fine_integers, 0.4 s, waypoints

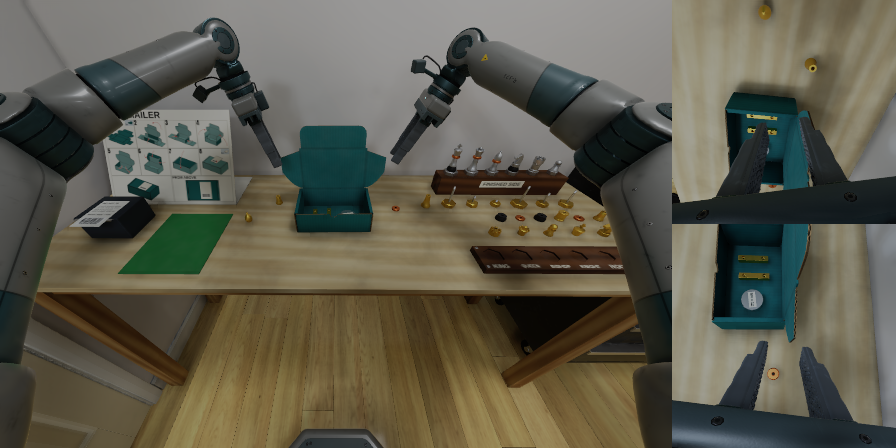R 758 -173 186, 6 43 -90, 99 -13 0, 40. L 731 166 187, 6 -28 -96, 96 27 -2, 38. Base. Head 0 40. Camera 141 0 451, 76 0 -65, 0 -100 0
75797,-17333,18555,-21089,-18459,-4845,3994,73050,16636,18654,17521,23213,-2874,3839,0,0,0,-9,7008

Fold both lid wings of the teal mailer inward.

75655,-16102,18418,-21113,-18447,-4918,3994,75535,16864,18776,18812,21945,-2930,3839,-12,2,4,-22,7005
